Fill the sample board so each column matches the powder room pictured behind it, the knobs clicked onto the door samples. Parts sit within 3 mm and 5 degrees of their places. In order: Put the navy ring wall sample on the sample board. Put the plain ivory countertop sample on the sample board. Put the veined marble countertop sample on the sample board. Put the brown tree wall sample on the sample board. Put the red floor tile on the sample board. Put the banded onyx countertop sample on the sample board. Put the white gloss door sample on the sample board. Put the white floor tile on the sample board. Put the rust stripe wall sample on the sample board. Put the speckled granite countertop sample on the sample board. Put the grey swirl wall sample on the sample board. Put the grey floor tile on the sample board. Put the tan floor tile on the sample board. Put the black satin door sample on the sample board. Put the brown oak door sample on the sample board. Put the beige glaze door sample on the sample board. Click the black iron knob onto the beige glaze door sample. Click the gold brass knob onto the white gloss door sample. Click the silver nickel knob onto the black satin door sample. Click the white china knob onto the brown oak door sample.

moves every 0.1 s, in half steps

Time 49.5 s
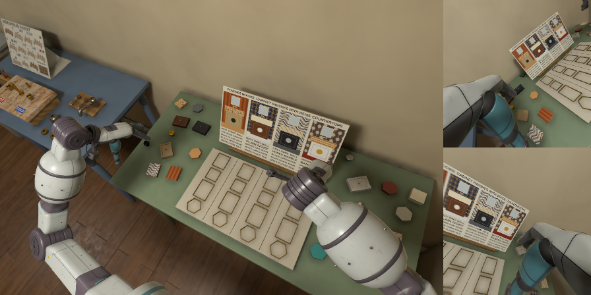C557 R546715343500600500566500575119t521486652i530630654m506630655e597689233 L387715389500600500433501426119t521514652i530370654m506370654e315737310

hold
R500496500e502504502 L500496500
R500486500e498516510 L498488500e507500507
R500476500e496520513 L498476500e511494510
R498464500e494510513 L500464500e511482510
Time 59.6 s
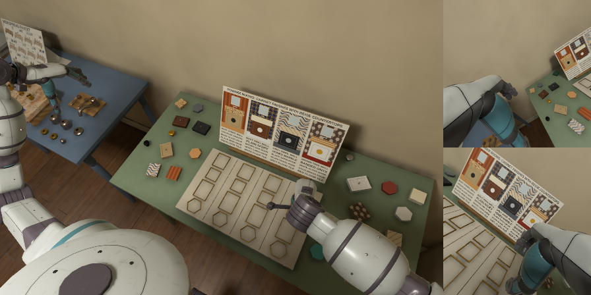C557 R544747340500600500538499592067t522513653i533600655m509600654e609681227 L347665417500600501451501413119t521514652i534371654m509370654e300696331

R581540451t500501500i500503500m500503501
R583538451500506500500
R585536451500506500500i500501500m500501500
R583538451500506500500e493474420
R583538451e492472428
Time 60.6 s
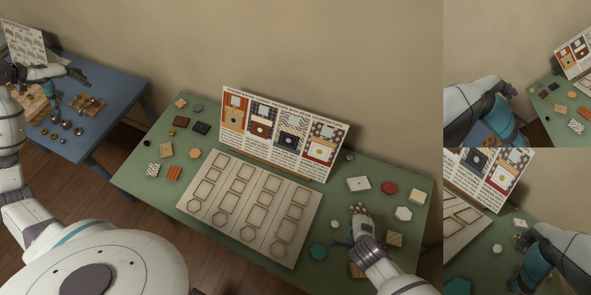C557 R588767315500600500547500589069t522513653i534603655m509602655e605671187 L347666417500600501451501413119t521514652i534371654m509370654e300697331

R561528466500504500500
R545522475
R527516482
hold
hold
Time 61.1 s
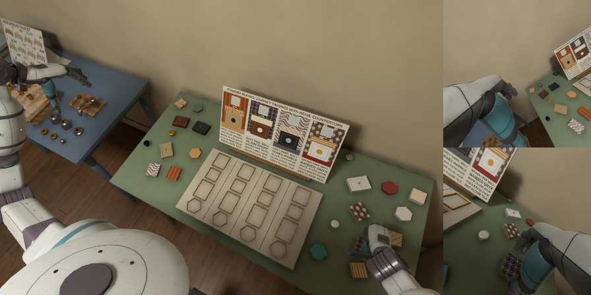C557 R599772309500600500548500588069t522513653i534603655m509602655e603669181 L347666417500600501451501413119t521514652i534371654m509370654e300696331

R500500502
hold
R500504500
R500512502
R499524504502500500500
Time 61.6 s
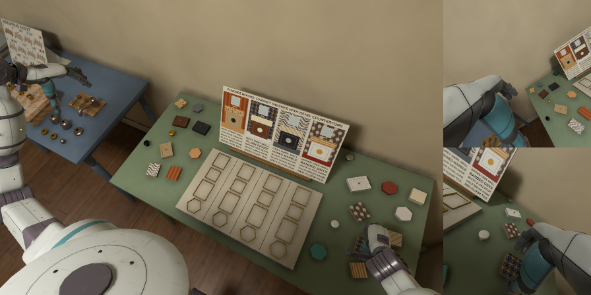C557 R599773309500600500548500588069t522513653i534603655m509602655e603669182 L347666417500600501451501413119t521514652i534371654m509370654e300696331

R500532502
R500534500
R502528502
R500520500
hold
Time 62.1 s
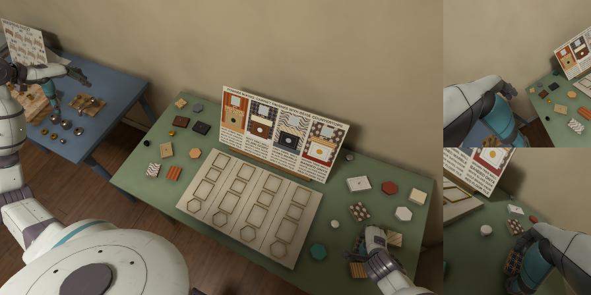C557 R599780310500600501548499588069t522513653i534602655m509602654e604672185 L347666417500600501451501413119t521514652i534371654m509370654e300696331

R500506498
Rt499500500
hold
R500502500t500503500i500497500m500498500
R500494500t500506500i500494500m500494500
R500488500t500510500i500490500m500491500
Rt500511500i500489500m500489500
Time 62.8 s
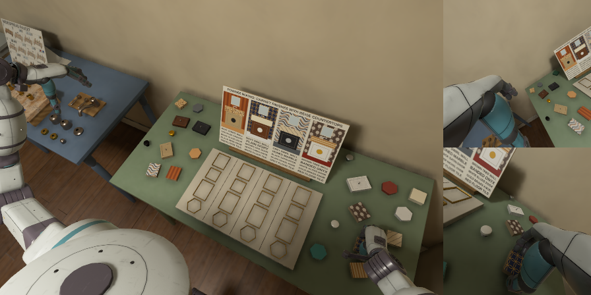C557 R599779310500600501548499588058t522519653i534597655m509597654e604672184 L347666417500600501451501413119t521514652i534371654m509370654e300696331

Rt500502500i500499500m500499500
Rt501514498i499494499m500495498
R500494500t502527494i499489498m500489497
R500480500t502532492i499484497m500485496
R498466502
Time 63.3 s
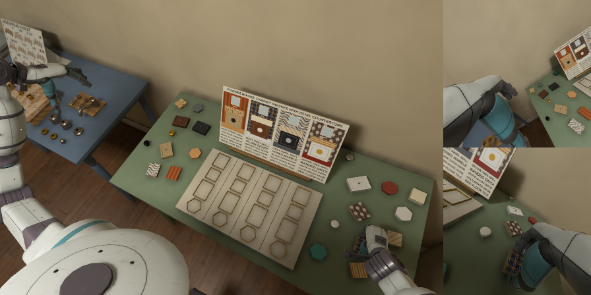C557 R599777310500600501548499588050t522524653i534594655m509594654e603671183 L347666417500600501451501413119t521514652i534371654m509370654e300696331

R488454508500496500500t503533491i498481496m499482495
R474448520500490500500
R456454535500482500500
R439470547500474500500e511504532
R427486559500468500500e516512549
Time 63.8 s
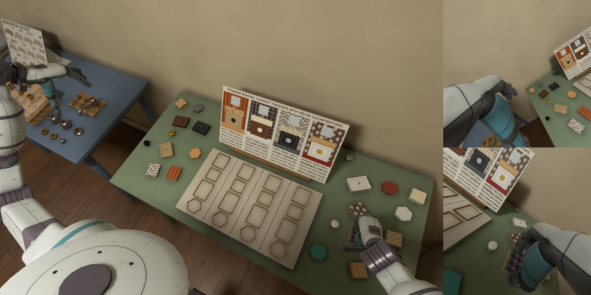C557 R590766316500600501537499593050t522524653i533594654m509594654e604670185 L346666417500600501451501413119t521514652i534371654m509370654e300696331

R420494564500466502500t502532492
R416500565500464502500
R418498565500464500500t502531493i499482497m500484496
R418498565500464500500
R418500563502466502500e509520581
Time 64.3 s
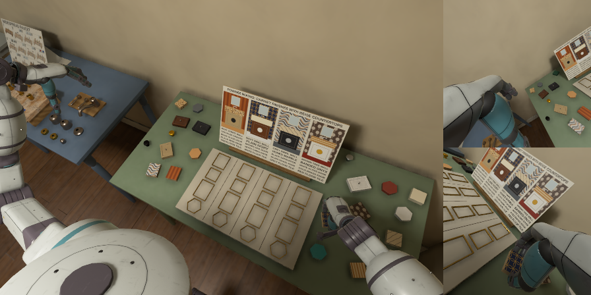C557 R568765333500600500504500600050t521523653i534593655m509593654e608677204 L347666417500600501451501413119t521514652i534371654m509370654e300696331

R418500563502466502500t503530493i498485497m499485496e508514585
R416500563500464500500t503530493m499486496e505514590
R416500565500464500500t503529493e501516593
R418498565500466500500e498514595
R416500563500466502500e494512596
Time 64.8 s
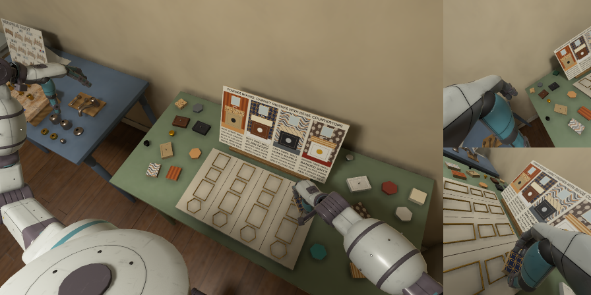C557 R545765350500600501472499596050t522523653i533593655m509593654e609680228 L347666417500600501451501413119t521514652i534371654m509370654e300696331

R416500563500464502500e489510600
R418496565502464500500e485504601
R418502563502464500500e480504604
R418500565500466502500e475504603
R418498565500466502500e468504604
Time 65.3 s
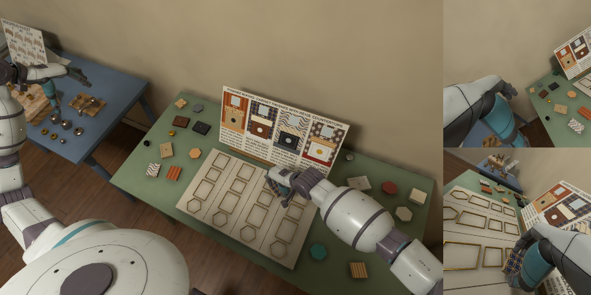C557 R523765367500600500442499582050t522523653i533593655m509593654e604682256 L347666417500600501451500413119t521514652i534371654m509370654e300696331

R416498565500466500500e462504603
R416502563500466500500e457508600
R418498563502464500500e451510597
R423500560502466500500e451514589
R433504552500472500500e453516577
